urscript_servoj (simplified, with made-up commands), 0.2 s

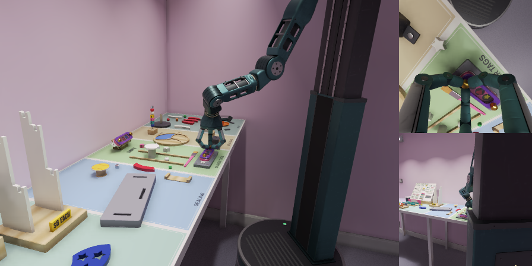R joints -12 19 55 -36 -92 -62, 447 12 30, 1 1 -100, 21 98 1, 11, tips 0 -14 136, 12 7 135, -12 7 136. Torso joints 840. Base. Camera 710 1043 428, -20 -93 -30, -98 20 3
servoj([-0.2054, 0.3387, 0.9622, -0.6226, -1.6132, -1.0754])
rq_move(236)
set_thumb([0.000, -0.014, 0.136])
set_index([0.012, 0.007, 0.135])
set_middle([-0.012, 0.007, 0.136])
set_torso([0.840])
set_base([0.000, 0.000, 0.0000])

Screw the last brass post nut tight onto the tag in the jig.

servoj([-0.1527, 0.4806, 0.7145, -0.4248, -1.7479, -0.6439])
rq_move(255)
set_thumb([0.000, -0.012, 0.134])
set_index([0.009, 0.003, 0.134])
set_middle([-0.011, 0.004, 0.134])
set_base([0.000, 0.000, -0.0002])
